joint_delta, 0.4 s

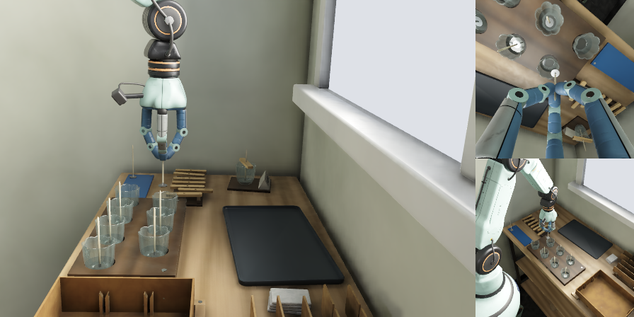R joints -14 21 119 -2 33 -75, 390 104 142, -1 1 -100, -2 100 1, 0, tips 0 -7 146, 7 4 146, -6 4 146. Torso joints 282. Base. Camera 475 -847 390, 6 96 -26, 100 -6 4

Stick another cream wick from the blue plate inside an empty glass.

R514501499491499504500t500504498i495498497m504498497
